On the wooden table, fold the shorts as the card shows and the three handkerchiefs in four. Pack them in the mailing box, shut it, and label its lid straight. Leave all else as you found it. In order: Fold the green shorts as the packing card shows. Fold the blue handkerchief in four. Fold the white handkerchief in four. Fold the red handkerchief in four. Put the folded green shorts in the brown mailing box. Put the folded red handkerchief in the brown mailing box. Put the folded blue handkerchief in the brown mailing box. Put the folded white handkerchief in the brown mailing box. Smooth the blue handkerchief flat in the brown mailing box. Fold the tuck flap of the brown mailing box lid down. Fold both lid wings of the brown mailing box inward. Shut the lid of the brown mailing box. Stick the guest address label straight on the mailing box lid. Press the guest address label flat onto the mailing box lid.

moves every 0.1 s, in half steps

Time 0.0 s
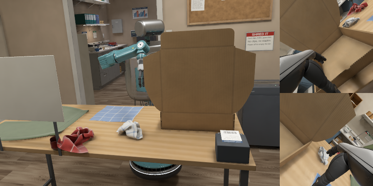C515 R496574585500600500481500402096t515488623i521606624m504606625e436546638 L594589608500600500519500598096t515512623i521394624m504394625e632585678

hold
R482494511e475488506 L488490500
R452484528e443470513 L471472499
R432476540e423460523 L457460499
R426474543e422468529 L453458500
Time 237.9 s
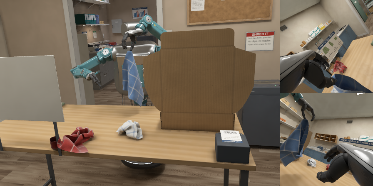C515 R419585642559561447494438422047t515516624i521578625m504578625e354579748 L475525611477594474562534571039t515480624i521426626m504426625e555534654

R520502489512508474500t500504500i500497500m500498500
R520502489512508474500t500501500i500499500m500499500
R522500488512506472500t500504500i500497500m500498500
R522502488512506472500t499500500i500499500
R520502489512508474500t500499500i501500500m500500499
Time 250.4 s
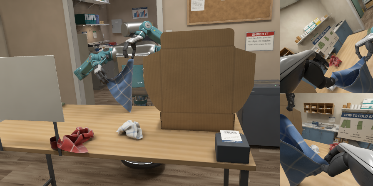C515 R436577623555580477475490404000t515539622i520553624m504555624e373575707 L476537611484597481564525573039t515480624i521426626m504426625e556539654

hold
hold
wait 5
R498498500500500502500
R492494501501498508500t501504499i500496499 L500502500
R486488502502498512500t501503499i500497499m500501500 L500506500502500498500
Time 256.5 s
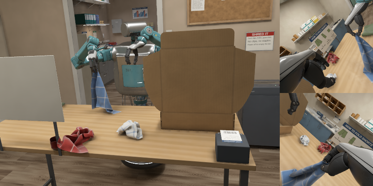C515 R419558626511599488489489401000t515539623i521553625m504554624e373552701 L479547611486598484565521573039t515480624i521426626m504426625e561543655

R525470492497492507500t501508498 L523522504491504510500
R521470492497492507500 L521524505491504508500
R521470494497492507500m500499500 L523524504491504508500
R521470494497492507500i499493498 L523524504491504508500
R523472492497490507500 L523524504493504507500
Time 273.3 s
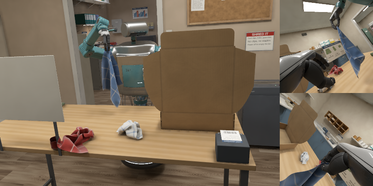C515 R443525617504597474515474405000t515540624i522552625m504552624e393529690 L503577621433568470540567563039t515480624i521426626m504426625e604563692

L486500502525496518500
L486498500523496518500
L486500500523496518500
L488502502523496518500m500501500
L488502502523498518500
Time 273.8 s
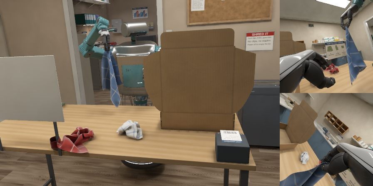C515 R443525617504597474515474405000t515540624i522552625m504552624e393529690 L499577622423561482527556578039t515480624i521427626m504426625e601569691

L488502502523498518500
L486502500523496518500i500501500
L486502502523496518500t500499500
L486500502523496516500
L488500502525496516500
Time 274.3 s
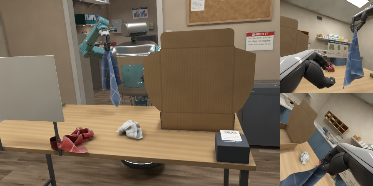C515 R443525617504597474515474405000t515540624i522552625m504552624e393529690 L495577623414550492516542589038t515480624i521428626m504427625e599575690

L486502502525496518500t500501500
L486502502523496518500t500499500e488522500
L486502502523496518500
L486502502523498518500t500499500
L486504502523498518500t500501500
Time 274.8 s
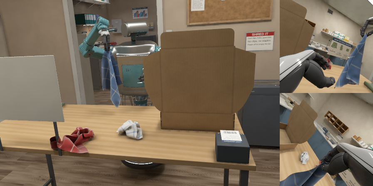C515 R443525618504596474515474405000t515540624i522552625m504552624e393529690 L491577624407535499508523597037t515479624i521428626m504427625e595581690

L486502502523496518500t499500500m500501500
L486502502523496518500
L487502504523496518500t500499500
L482502503523496516500
L468504503514498510500
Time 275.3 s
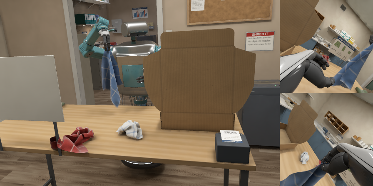C515 R443525617504597474515474405000t515540624i522552625m504552624e393529690 L487577625402519502502502600036t515479624i521428626m504428625e590590691

L454508502
L447510501
L445510501
L446510503
L450510502
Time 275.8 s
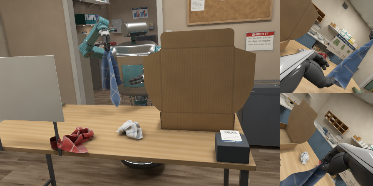C515 R443525617504597474515474405000t515540624i522552625m504552624e393529690 L474579625402518502502500600036t515479624i521428626m504428625e576600688

L470506501
hold
L500500500
hold
hold
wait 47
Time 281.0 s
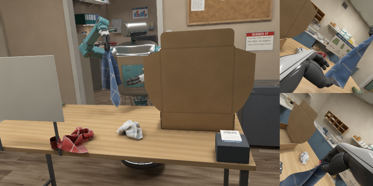C515 R443525617504597474515474405000t515540624i522552625m504552624e393529690 L470580625402518502502500600036t515479624i521428626m504428625e572602687

L488502500
L474504500
L468506501
L470506501
L470506501
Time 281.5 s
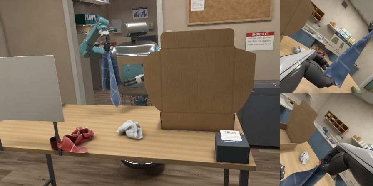C515 R443525617504597474515474405000t515540624i522552625m504552624e393529690 L463581625402518502502500600036t515479624i521428626m504428625e566605686

L472504501
L482502501
hold
hold
L500500500
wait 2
Lt500496500i500506500m500505500
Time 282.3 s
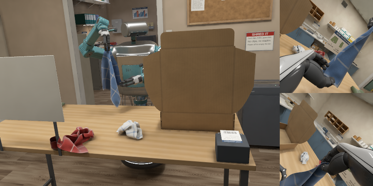C515 R443525617504597474515474405000t515540624i522552625m504552624e393529690 L460581625402518502502500600036t515479624i521428626m504428625e561606686

hold
Lt500496500i500506500m500505500
Lt500496500m500504500
Lt500501500m501500500
Lt500496499i500504499m500501499
Lt500499500i500501500m500501500
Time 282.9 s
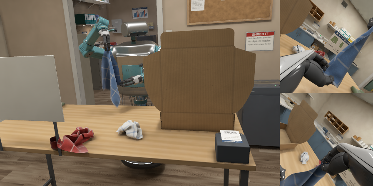C515 R443525617504597474515474405000t515540624i522552625m504552624e393529690 L460581625402518502502500600023t515473624i521436625m504434625e561606686

Li500501500m500501500
Lt500496499i500502499m500502500
Lt500500501i500499500m500500501
Lt500497500i500503500m500504500
Lt500498501i500503501m500504500
Lt500495500i500504500m500505500
hold
